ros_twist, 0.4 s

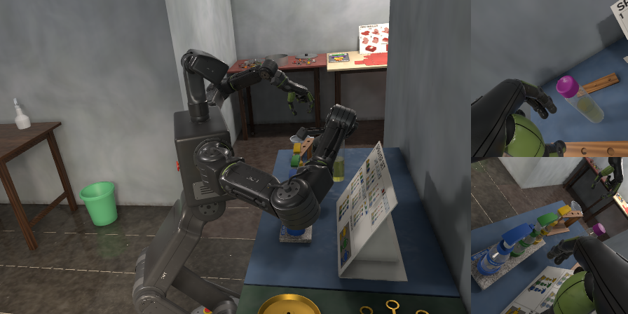R 366 -188 1092, 4 4 -100, -2 100 4, 85, tips 15 -3 124, 24 97 125, 6 96 125, -10 40 66, -22 39 60. L 450 288 1117, 10 -2 -99, -97 21 -11, 39, tips 15 -20 124, 24 -74 125, 6 -74 125, -10 -40 66, -21 -39 60. Base. Camera -7 -1217 1642, 10 91 -41, 98 -15 -11

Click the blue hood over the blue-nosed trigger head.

right_twist: {linear: {x: 0.073, y: -0.085, z: 0.020}, angular: {x: 0.08, y: -0.01, z: -1.15}}
right_gripper: {position: 0.084}
right_thumb: {thumb_x: 0.000, thumb_y: 0.000, thumb_z: 0.000}
right_index: {index_x: 0.000, index_y: 0.000, index_z: 0.000}
right_middle: {middle_x: 0.000, middle_y: 0.000, middle_z: 0.000}
right_ring: {ring_x: 0.000, ring_y: 0.000, ring_z: 0.000}
right_little: {little_x: 0.000, little_y: 0.000, little_z: 0.000}
left_twist: {linear: {x: 0.000, y: 0.000, z: 0.000}, angular: {x: 0.00, y: 0.00, z: 0.00}}
left_gripper: {position: 0.039}
left_thumb: {thumb_x: 0.000, thumb_y: 0.000, thumb_z: 0.000}
left_index: {index_x: 0.000, index_y: 0.000, index_z: 0.000}
left_middle: {middle_x: 0.000, middle_y: 0.000, middle_z: 0.000}
left_ring: {ring_x: 0.000, ring_y: 0.000, ring_z: 0.000}
left_little: {little_x: 0.000, little_y: 0.000, little_z: 0.000}
cmd_vel: {linear: {x: 0.000, y: 0.000}, angular: {z: 0.000}}
